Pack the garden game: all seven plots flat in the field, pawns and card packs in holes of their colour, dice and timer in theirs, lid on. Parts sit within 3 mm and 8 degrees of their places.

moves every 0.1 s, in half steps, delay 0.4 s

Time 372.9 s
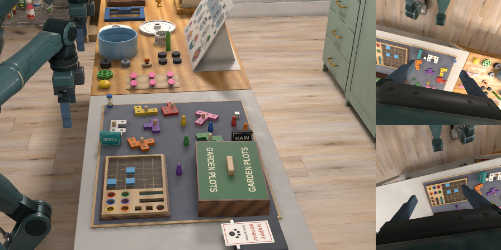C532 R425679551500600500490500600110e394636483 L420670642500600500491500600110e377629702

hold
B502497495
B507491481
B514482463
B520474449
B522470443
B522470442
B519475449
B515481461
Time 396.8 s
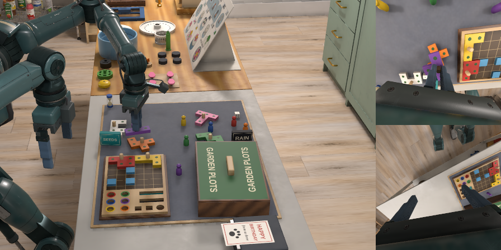C532 R426679510500600500516500599110e379635451 L459728609500600499457500410011e425653674

L470502433500596500500e526492449
L469502428500598500500
L467508423499594502500
L467518421499586502500
L474528440498564499500
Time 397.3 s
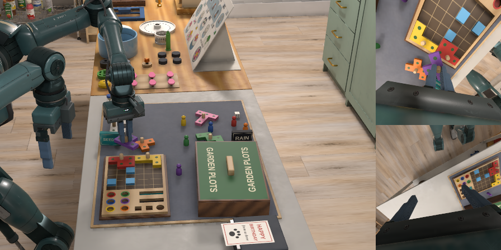C532 R426679510500600500516500599110e379636451 L452728592501600500402501478011e432653662

L486534469498534499500
L496528493498510499500
L500514500500502500500
hold
hold
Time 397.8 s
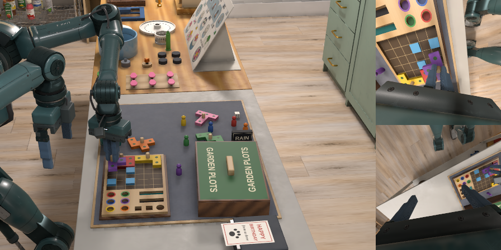C532 R426679510500600500516500599110e379636451 L445734575500600500410501543011e439657647

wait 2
L502502501
L501506502
L499510502
L500512500
L500512500
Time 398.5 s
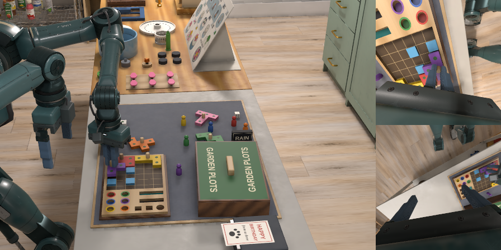C532 R426679510500600500516500599110e379636451 L445736575500600500410501544011e439658647

L500512500
hold
hold
hold
L500500500500500500510
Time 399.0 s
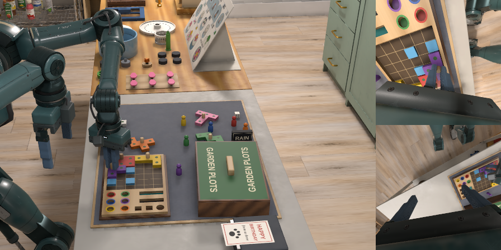C532 R426679510500600500516500599110e379636451 L445738576500600500410501544011e439659647

hold
hold
hold
L500490500
L499474502
L507458517e490470520
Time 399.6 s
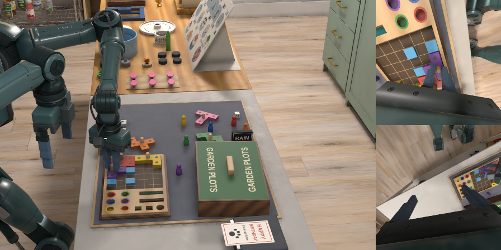C532 R426679510500600500516500599110e379636451 L445739576500600500410501544021e440659647

L524452547
L537460572
L544476589500498500500
L547490594
L548500596500498500500
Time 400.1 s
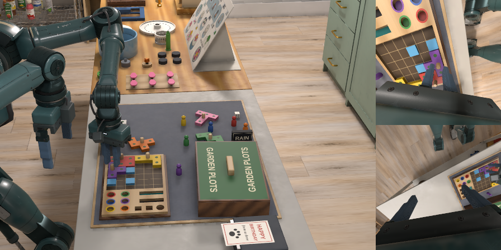C532 R426679510500600500516500599110e379636451 L446733578501600500410501544021e437655652

L547508594
L542518588e469510547
L532528566
L517534532
L506530508
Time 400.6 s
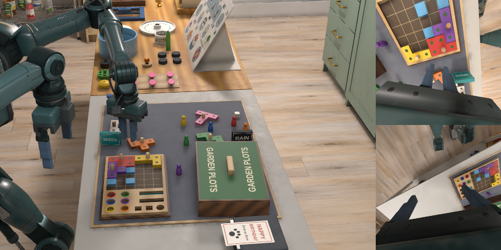C532 R426679510500600500516500599110e379636451 L458728603501600499409501542021e427657672

L500514500
hold
hold
hold
L502506501502498501500
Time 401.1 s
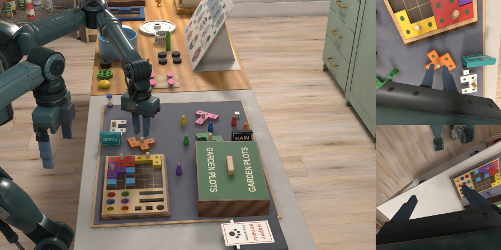C532 R426679510500600500516500599110e379635451 L464735614501600499409501542021e425659675

L502514501
L500520500
L500522500
L500520500
L500514500
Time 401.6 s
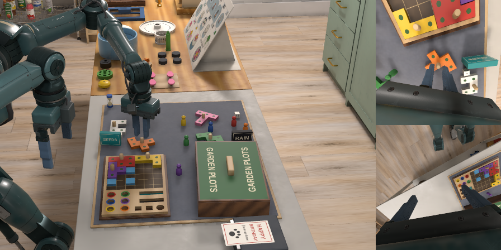C532 R426679510500600500516500599110e379635451 L464737614500600500409500542021e425660675

hold
L500502500
hold
hold
L500500500500500500486
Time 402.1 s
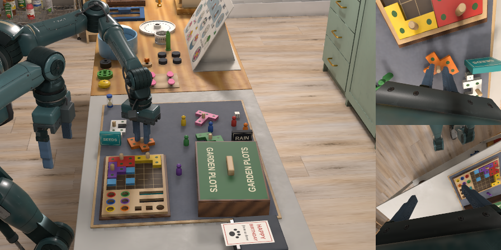C532 R426679510500600500516500599110e379635451 L464741614500600500409500542021e426661674

hold
hold
hold
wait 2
L501490498500496500500
L501472498500488500500
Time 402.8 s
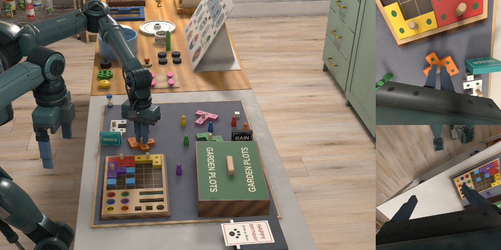C532 R426679510500600500516500599110e379635451 L464741614500600500409500542011e426662674

L500454487500464500500
L499448468500432500500
L500456452500406500500e518470468
L500472444500396500500
L500484444500394500500
L502490446500396500500
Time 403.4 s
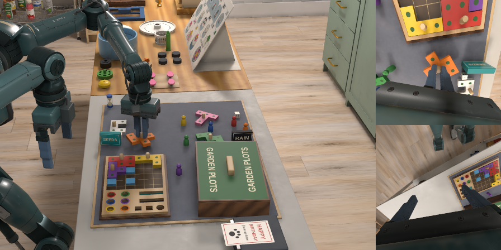C532 R426679510500600500516500599110e379635451 L464733611500600500401500515011e426658673

L502494446498394499500e521488456
L500498446498392499500e520486454
L501500448500394500500e518488453
L501500448500392500500e516488453
L500502446500392500500
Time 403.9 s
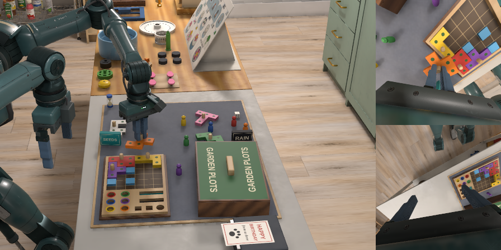C532 R426679510500600500516500599110e379635451 L464728596500600500432500426011e433654662

L500502444500392500500
L500508437499394502500
L501516434500398500500
L500526444500418500500
L501534469498454499500
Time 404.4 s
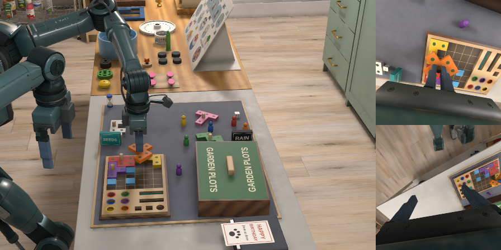C532 R426679510500600500516500599110e379636451 L464728581500600499525499403011e438651648

L501530490498480499500
hold
L500502500
hold
hold
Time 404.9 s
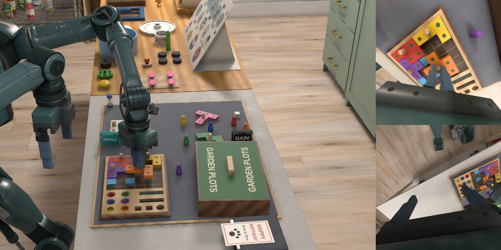C532 R426679510500600500516500599110e379636451 L465735570499600498575499434011e441654637

L499504502
L499508502
L498510501502498501500
L499512502
L500512500500500500500
L500512500
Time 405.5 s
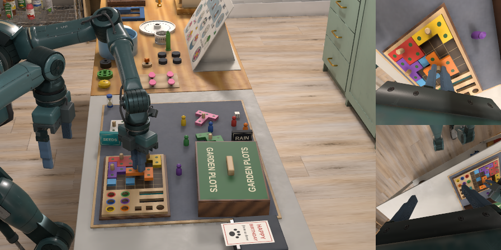C532 R426679510500600500516500599110e379636451 L465736570500600498576499435011e441654637

hold
L500502500
hold
hold
L500500500500500500510
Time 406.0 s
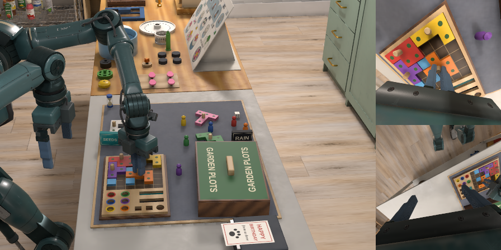C532 R426679510500600500516500599110e379636451 L464739570500600499576500435011e441656636

hold
hold
hold
L500492500
L500476500500502500500e496478499
L493460515500508500500e492472519
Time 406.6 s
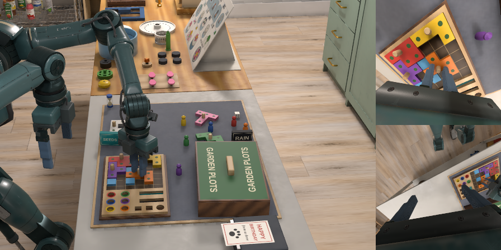C532 R426679510500600500516500599110e379636451 L465739570500600499576500435021e441656636

L483452541500518500500e485470550
L477458570500528500500
L470474585500536500500
L465488594500542500500
L465496596502546501500
L467498597502548501500
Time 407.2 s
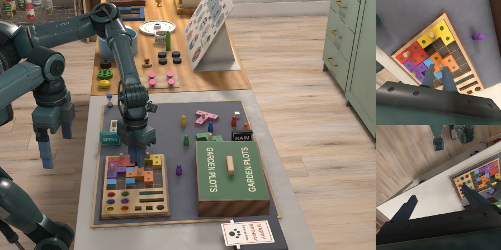C532 R426679510500600500516500599110e379636451 L462730576500600499570499428021e438649646

L465500596502550501500
L465500594500550500500
L465500594500550500500e430514586
L467502597502548501500
L465504594502544501500e418542578
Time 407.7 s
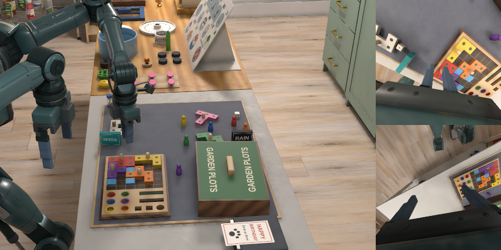C532 R426679510500600500516500599110e379636451 L453728602500600499535499406021e426650671

L466510592502538501500
L469520589502532501500
L478528565500522500500
L489534530500510500500
L498528508502504501500
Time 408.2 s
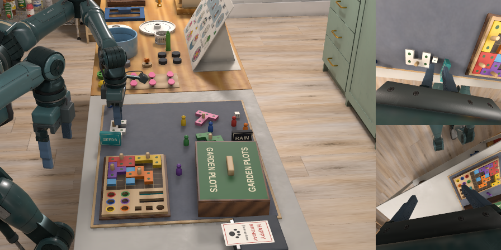C532 R426679510500600500516500599110e379636451 L443728627500600499491499400021e404659693

hold
hold
hold
hold
L500506500
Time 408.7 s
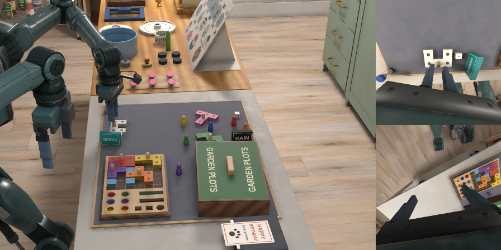C532 R426679510500600500516500599110e379636451 L440735638500600500477500403021e396664698

L500514500
L500520500
L500522500
L500520500
L500516500
L500508500498500501500
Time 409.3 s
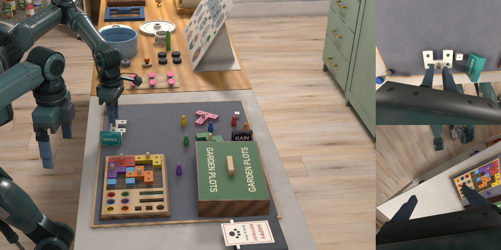C532 R426679510500600500516500599110e379636451 L440737638500600500478500403021e396664697

L500502500
L500500500500500500500
hold
L498500499500500500486
hold
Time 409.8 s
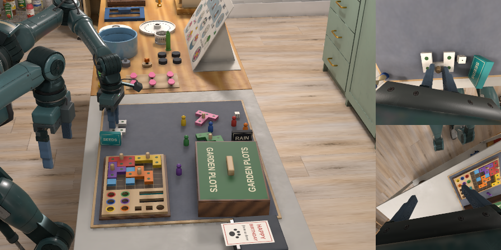C532 R426679510500600500516500599110e379636451 L440741638500600499478499403021e397665697

hold
hold
L500496500
L500480500
L501460496500498500500
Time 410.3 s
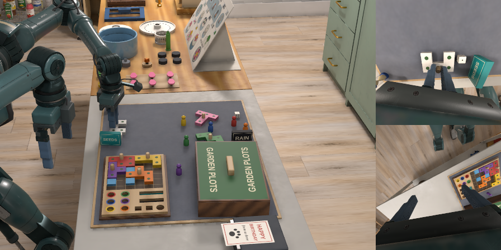C532 R426679510500600500516500599110e379636451 L440741638500600499478499402012e397665697

L507442483500492500500
L515432465500484500500
L526450435500472500500
L538474407500458500500
L541492398500448500500
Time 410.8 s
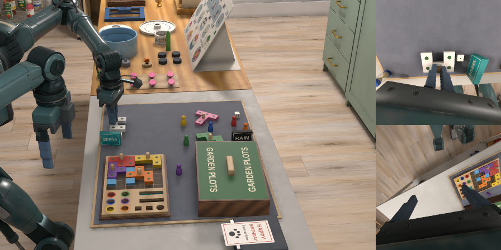C532 R426679510500600500516500599110e379636451 L440735638500600499479499402011e397664697

L542498394500440500500
L540500395500434500500
L542500396501430498500
L541500398499428498500
L542500396498428499500
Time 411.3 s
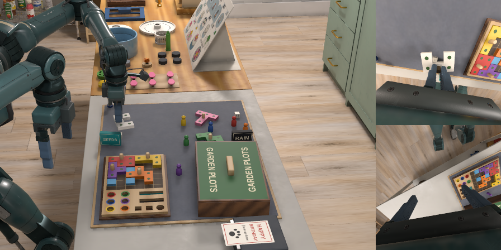C532 R426679510500600499516500599110e379636451 L448726616500600500514500401011e419655681

L542500396498430499500e546492397
L541500398501434498500
L541502399501438498500
L541506399498444499500
L538520407498452499500
